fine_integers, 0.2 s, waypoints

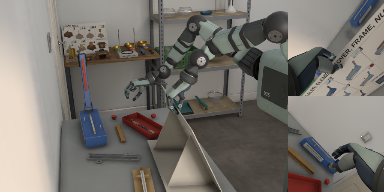R 541 -501 160, 50 -2 -87, 87 -6 50, 23, tips 12 22 105, 20 57 105, 6 57 105, -8 34 55. L 485 -86 259, -12 1 -99, -98 15 12, 0, tips 13 -32 104, 19 -42 105, 3 -43 104, -12 -43 103. Base. Camera 928 917 755, -28 -88 -37, -95 32 -4
54134,-50081,15989,19839,18674,5088,2251,1234,2169,10488,1989,5667,10540,569,5695,10543,-823,3391,5533,48545,-8553,25936,19882,-23174,-1295,0,1259,-3172,10411,1873,-4165,10516,294,-4289,10385,-1163,-4265,10259,0,0,0

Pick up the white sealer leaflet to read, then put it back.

54106,-50090,16006,19848,18674,5116,2387,1233,2181,10489,1987,5674,10538,567,5700,10540,-821,3391,5543,43449,-7818,27865,20147,-23263,-1200,87,1565,-5805,9096,1551,-2611,9741,394,-3989,10185,-963,-3565,9959,40,56,-6
